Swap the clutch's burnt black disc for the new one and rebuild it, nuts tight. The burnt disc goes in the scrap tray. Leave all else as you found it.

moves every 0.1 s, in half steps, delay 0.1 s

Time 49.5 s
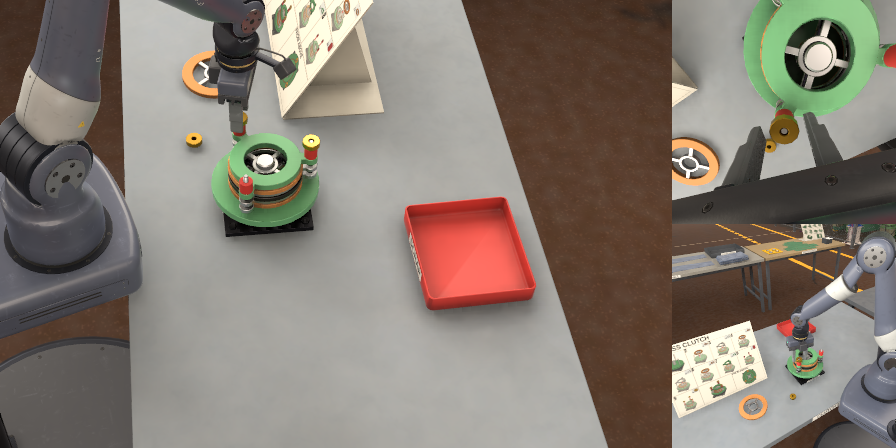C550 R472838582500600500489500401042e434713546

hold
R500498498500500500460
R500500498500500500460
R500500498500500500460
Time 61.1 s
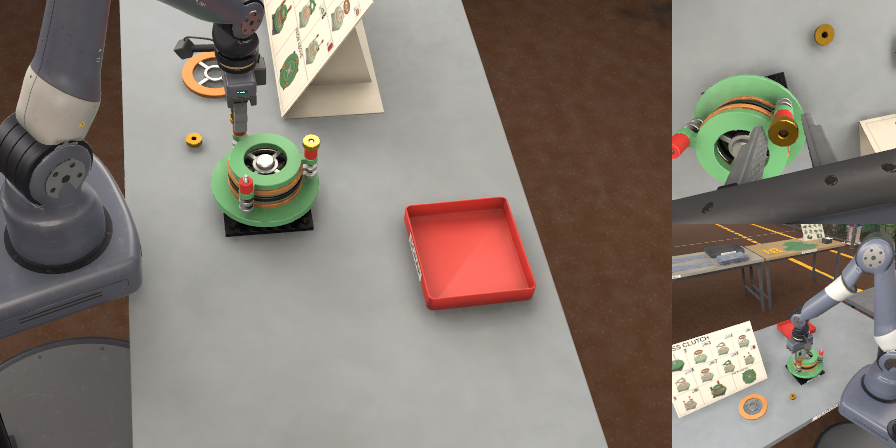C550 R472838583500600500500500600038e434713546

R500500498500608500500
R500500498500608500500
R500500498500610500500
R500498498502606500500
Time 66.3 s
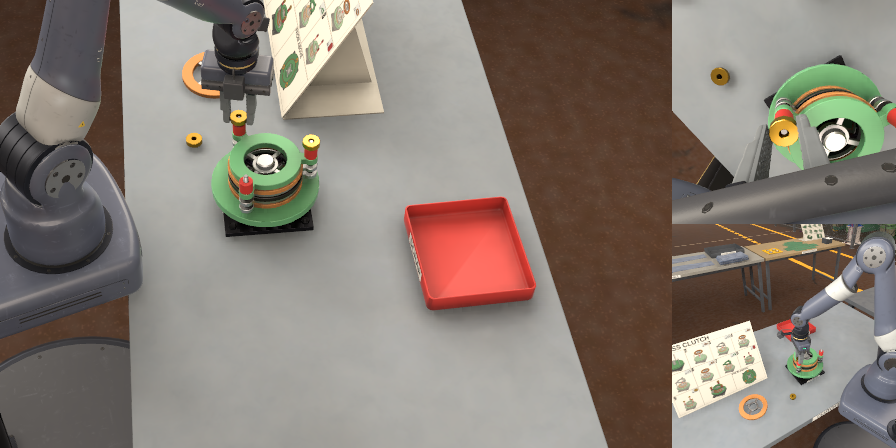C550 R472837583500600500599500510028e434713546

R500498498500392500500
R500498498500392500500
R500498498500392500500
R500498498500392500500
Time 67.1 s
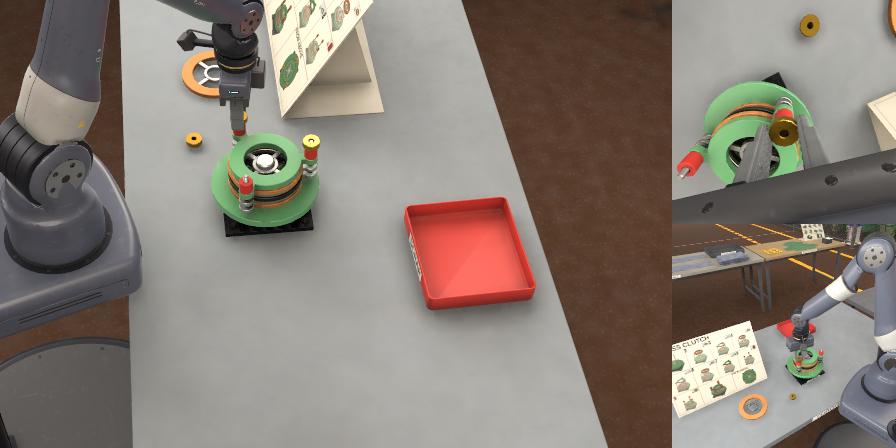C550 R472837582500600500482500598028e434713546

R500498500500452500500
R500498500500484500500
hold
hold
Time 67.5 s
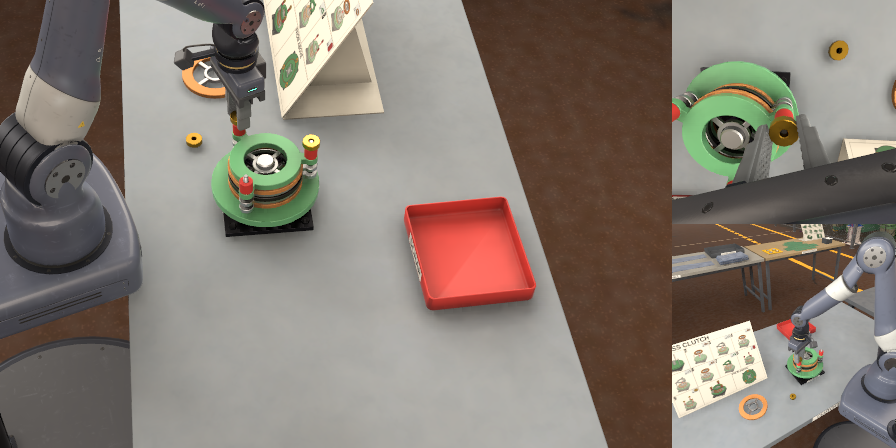C550 R472837582500600500452500588028e434713546

R500498500500500500510
hold
hold
hold
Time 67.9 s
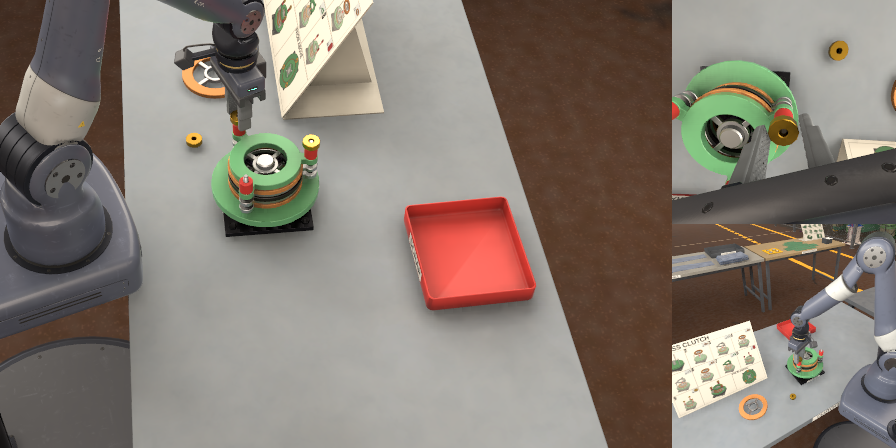C550 R472837583500600500452500588038e434713546

R500500498500518500500
R500500498500560500500
R500500498500594500500
R498498498500604500500
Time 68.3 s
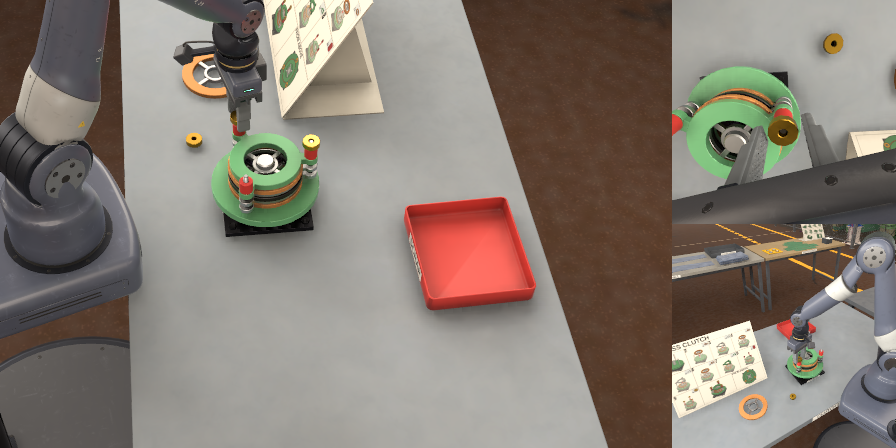C550 R472837583500600500480500598038e434713546

R498498498502608500500
R500500498502610500500
R500500498500610500500
R500500498500606500500
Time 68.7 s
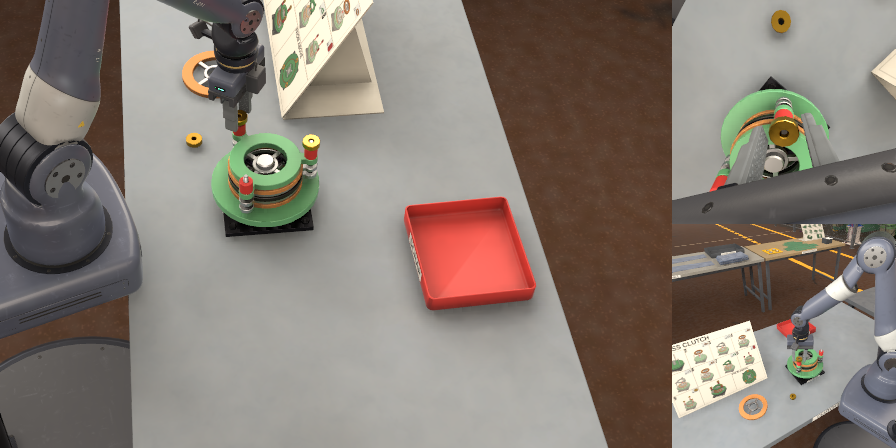C550 R472837583500600500559500581038e433713546

R500498498500606500500
R500498498500608500500
R500500498502608500500
R500500498502608500500
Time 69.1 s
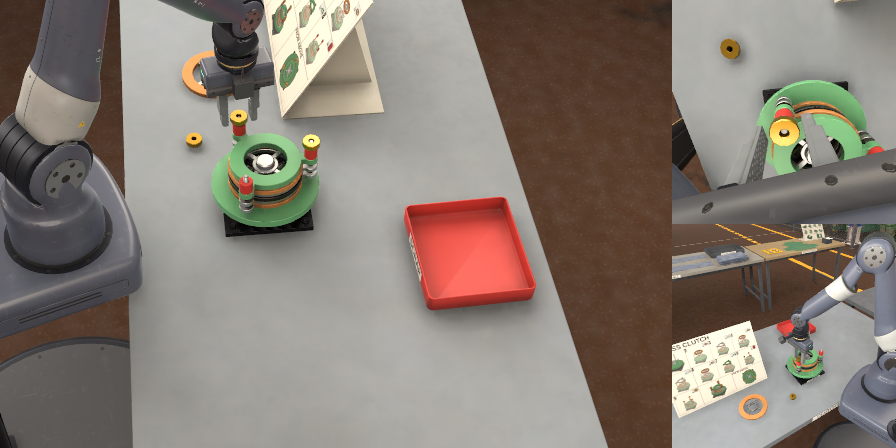C550 R472837583500600500599500512038e433713546

R500498498500606500500
R500498500500608500500
R500500500502610500500
R500500498502608500500
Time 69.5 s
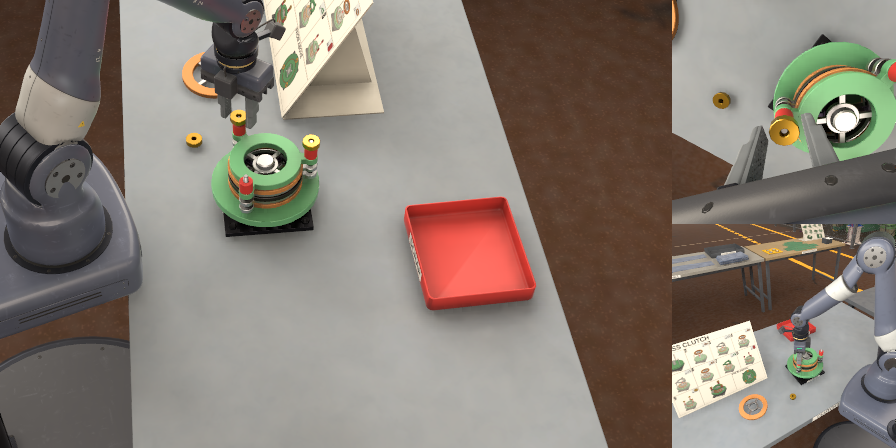C550 R472837583500600500577500436038e433713546

R500498498500606500500
R500498498500606500500
R500500498502610500500
R498500498502606500500
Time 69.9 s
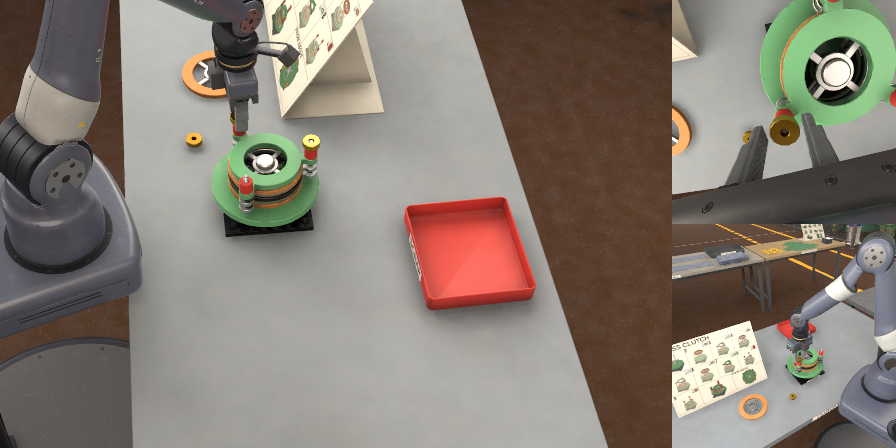C550 R472837583500600500505500400038e433713546

R500498498502606500500
R500498498502606500500
R500500498500608500500
R500500500500608500500
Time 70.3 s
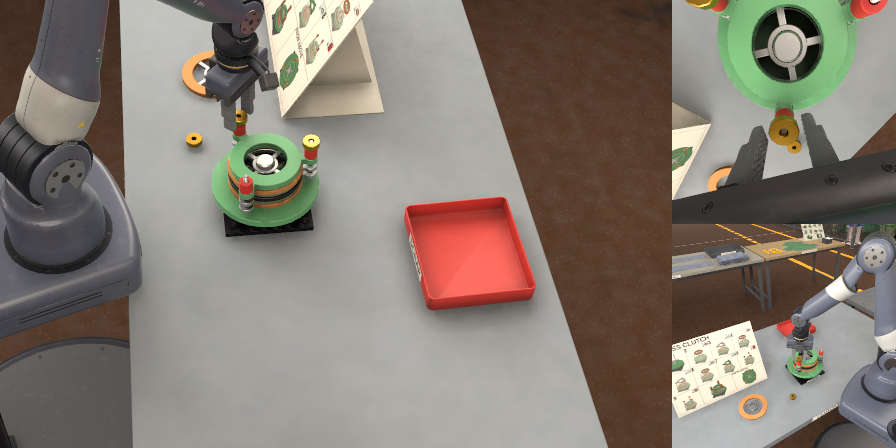C550 R472837582500600500431500428038e433713546

R500500500502608500500
R500498498502606500500
R500498498502610500500
R500500498500608500500
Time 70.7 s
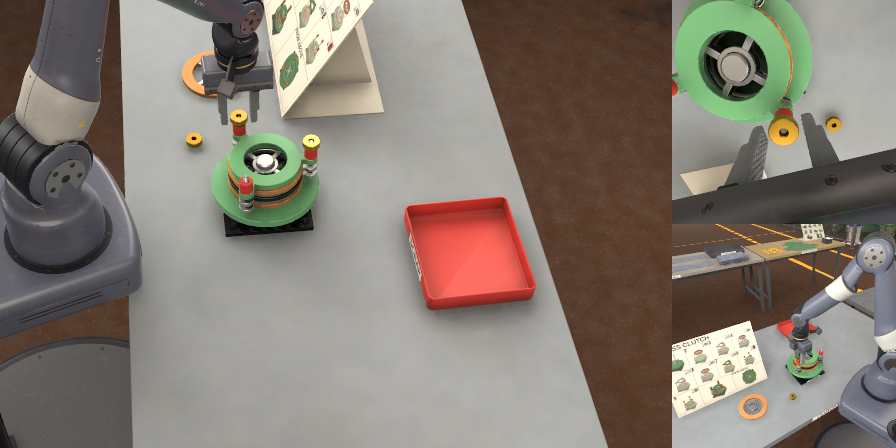C550 R472837583500600500400500503038e433713545

R498500498500590500500
R500498498500548500500
R500498498
hold
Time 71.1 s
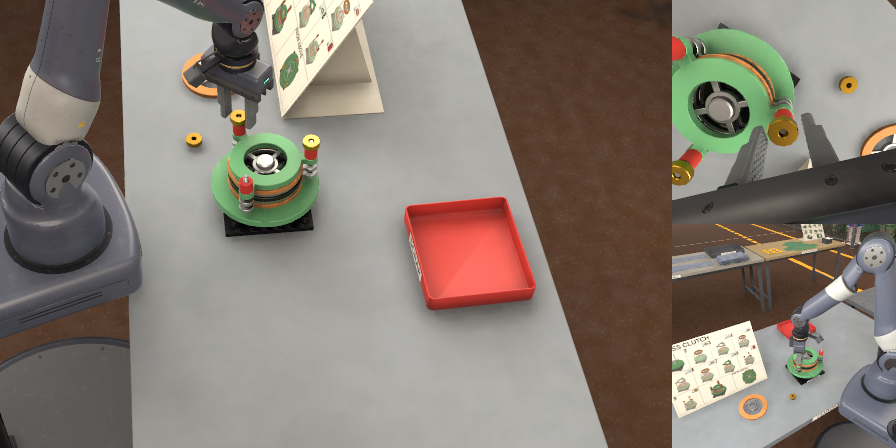C550 R472837582500600500415500552038e433713546

R500500500500500500462
hold
hold
hold
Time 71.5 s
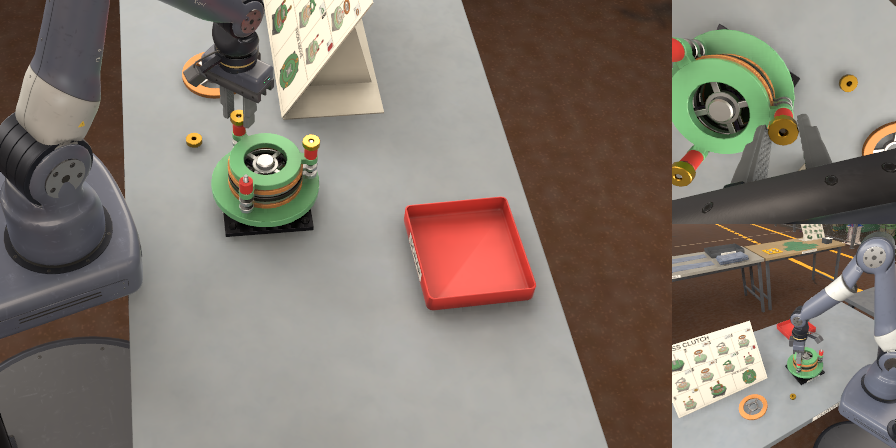C550 R472837583500600500415500552029e434713546

R498500498500482500500
R498498498500440500500
R498498498500406500500
R498498498500394500500
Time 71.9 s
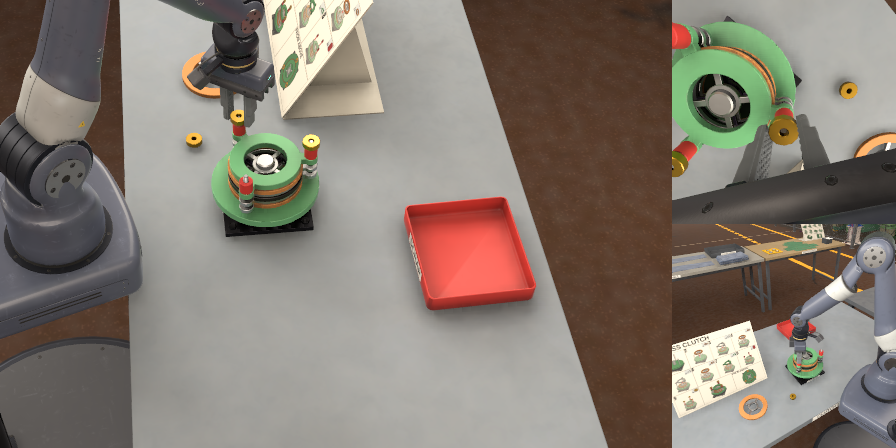C550 R472837583500600500403500525028e433713546

R498498498500390500500
R500498498500390500500
R500498498498392500500
R500498498498394500500
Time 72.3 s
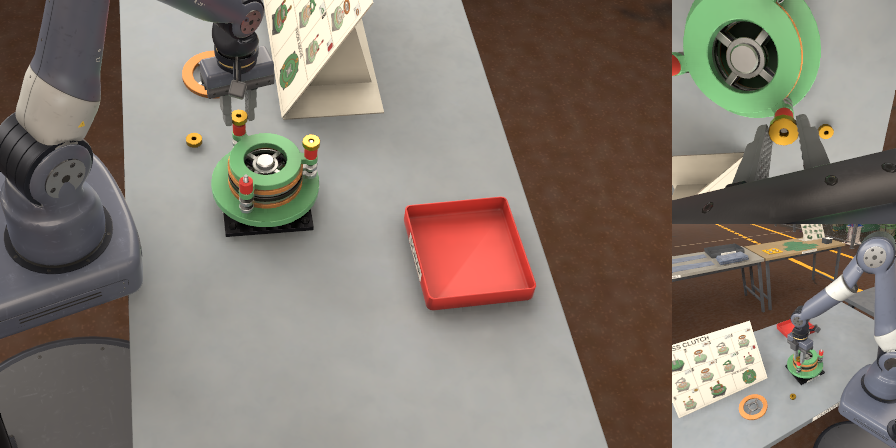C550 R472837583500600500416500446028e433713546

R500498498500392500500
R500498498500392500500
R500498498498392500500
R500498498498392500500
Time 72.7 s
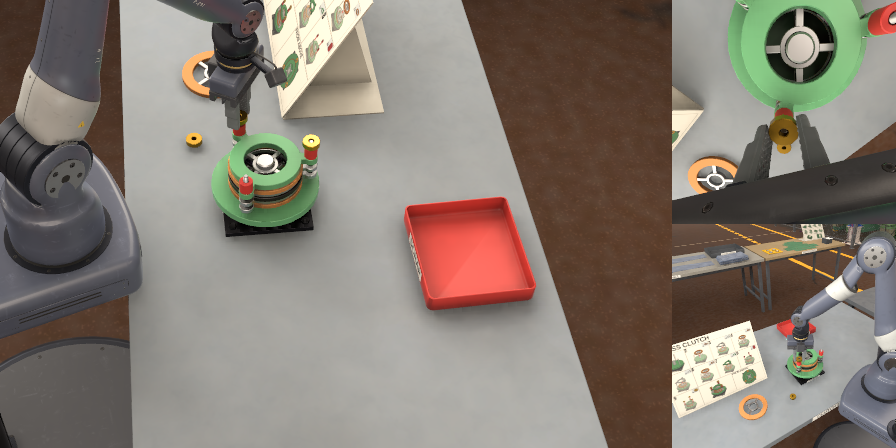C550 R472837582500600500483500402028e433713545

R500498500500392500500
R500498500498390500500
R500498500498392498500
R500498500500392498500
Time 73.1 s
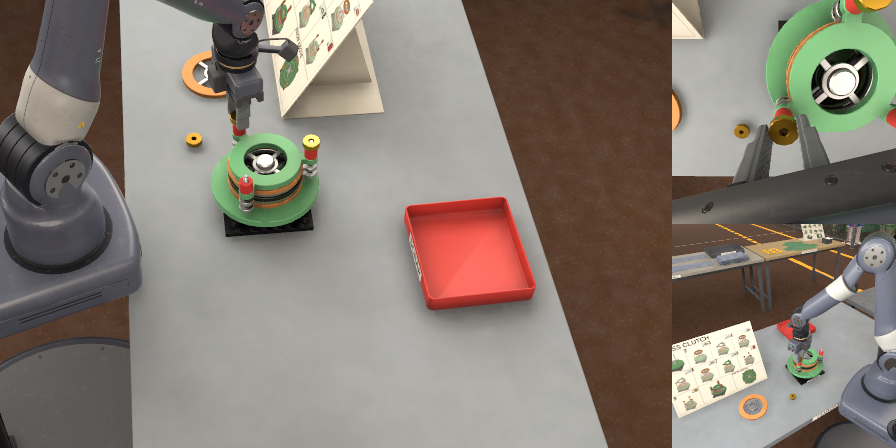C550 R472837582500600500560500420028e433713545

R500498500500392498500
R500498500498392500500
R500498500498390498500
R500498500500392498500
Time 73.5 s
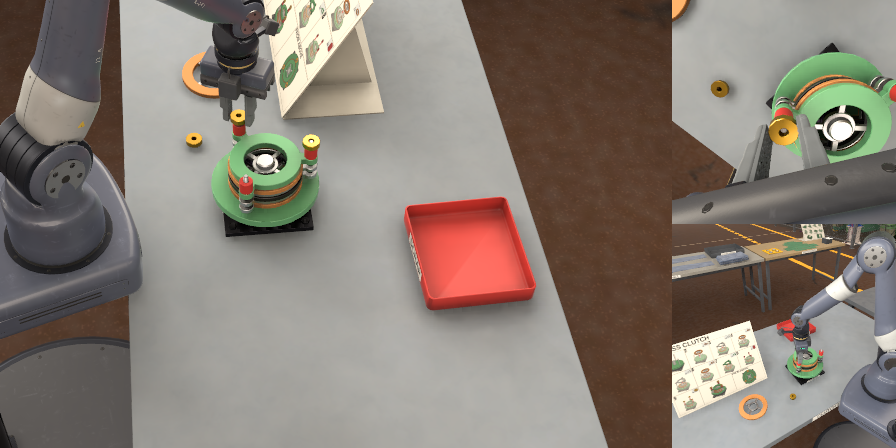C550 R472837582500600500600500490028e433713545

R498498500500394500500
R498498500500392500500
R498498500500392500500
R498498500500392500500
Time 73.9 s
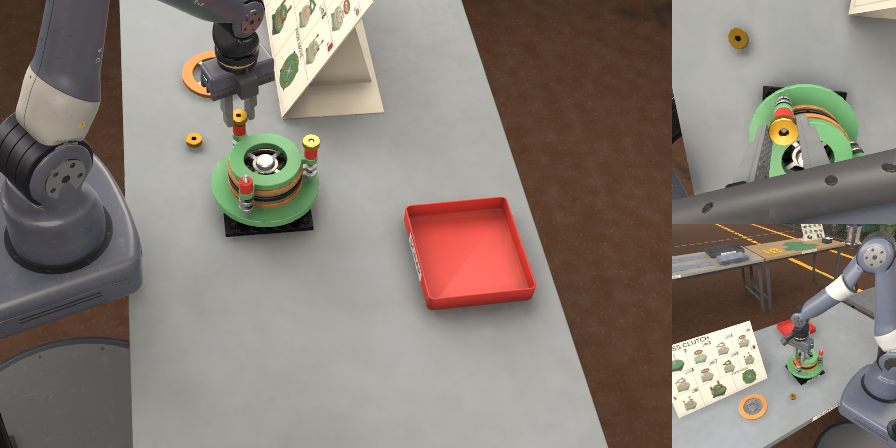C550 R472837582500600500575500566028e433713545

R498498500500394500500
R498498500500392500500
R498498500500392498500
R498498500498390498500
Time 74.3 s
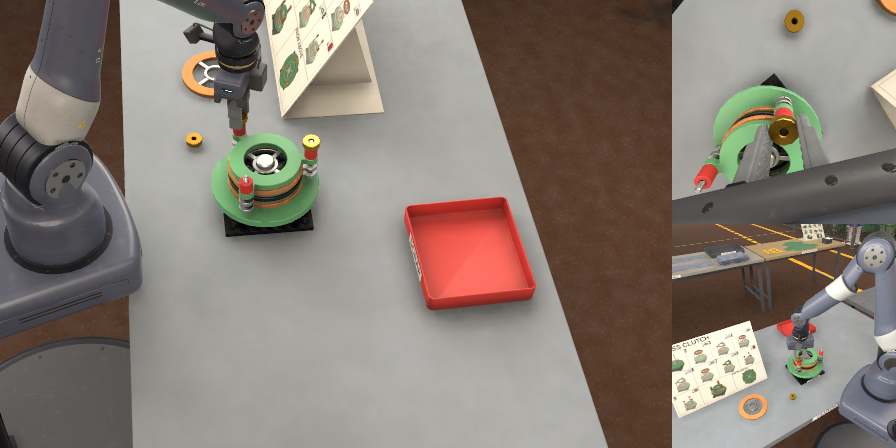C550 R472837582500600500504500600028e433713545

R498498500498408500500
R498498498500448500500
R498498498500484500500
hold
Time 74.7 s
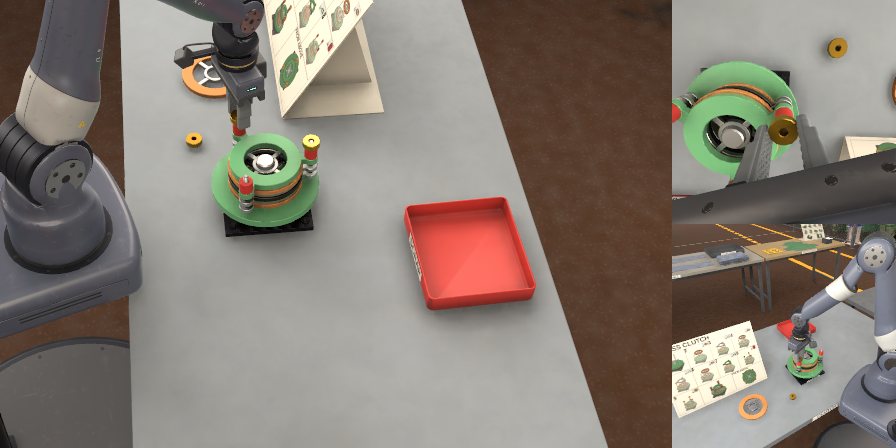C550 R472837583500600500452500588028e433713545

hold
R498498498500500500510
hold
hold
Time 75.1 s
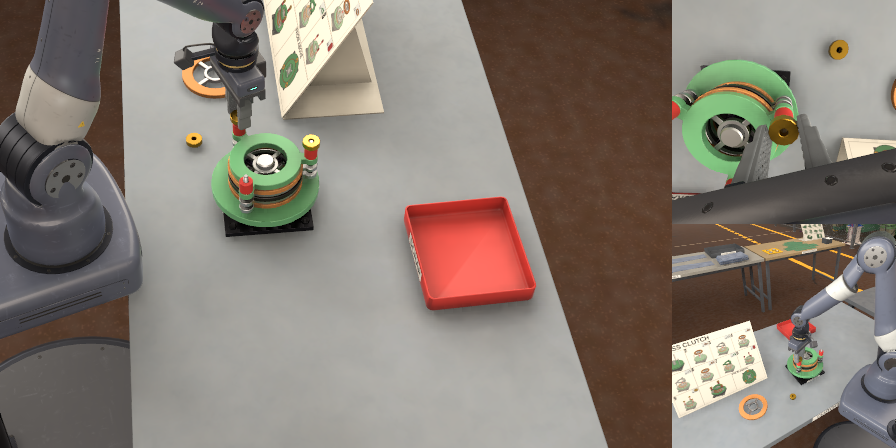C550 R472837583500600500452500587039e433713545

hold
R500500498500518500500
R500500498500560500500
R500500500500594500500
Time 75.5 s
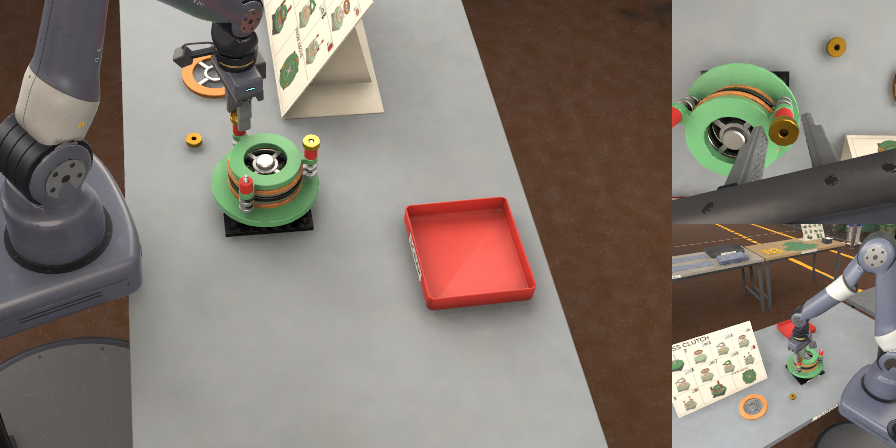C550 R472837582500600500471500596038e433713545

R500500500502606500500
R500498498502608500500
R500498498500608500500
R500500498500608500500
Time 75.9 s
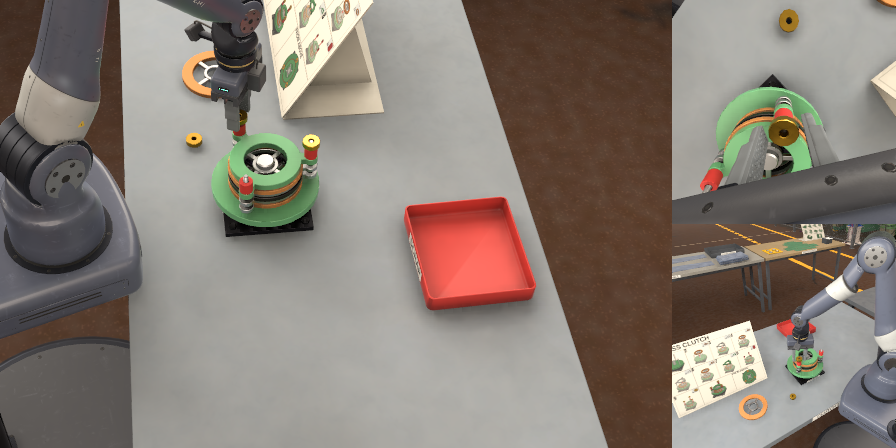C550 R472837583500600500549500587038e433713545

R500500498502608500500
R500498498502610500500
R500498498502608500500
R498500498502606500500
